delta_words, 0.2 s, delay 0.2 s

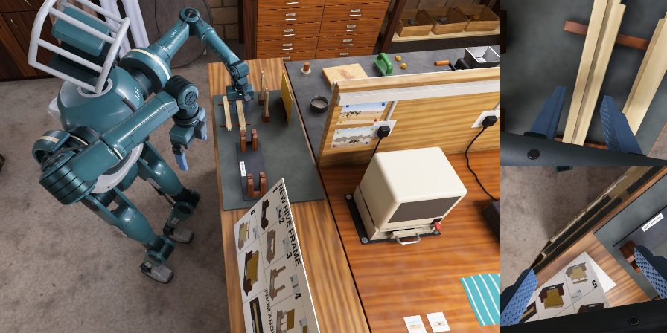R -157 711 601, 0 100 0, 35 0 94, 110. L -41 1008 1086, 0 100 0, -99 0 -13, 40. Base. Camera 1045, 0 79 61, 100 0 0

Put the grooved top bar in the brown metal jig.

R right 0 L down 3 away 1 tipaway 0 B500500500
